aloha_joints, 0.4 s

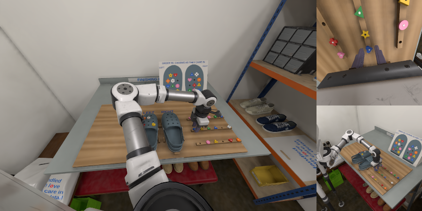R joints -47 105 97 113 79 78 3, 690 -68 46, 0 0 -100, -92 -39 0, 31. Torso joints 651. Base. Camera 250 26 570, 71 23 -66, 31 -95 0
[-0.826, 1.826, 1.691, 1.976, 1.381, 1.368, 0.058, 0.28, 0.651, 0.000, 0.000, 0.000]

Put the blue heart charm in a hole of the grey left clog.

[-0.830, 1.816, 1.699, 1.981, 1.392, 1.355, 0.056, 0.00, 0.651, 0.000, 0.000, 0.000]
